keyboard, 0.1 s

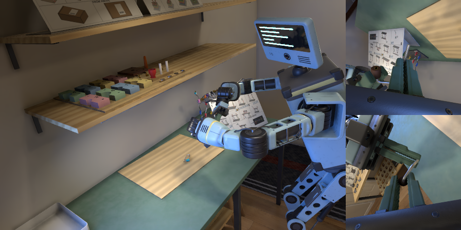R 151 637 1257, -40 59 -71, -29 65 70, 15. L 110 668 1243, 33 59 74, -94 23 24, 3. Base. Camera 916, -5 40 92, 99 12 0

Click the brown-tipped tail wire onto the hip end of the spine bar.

R> x15 L> z17
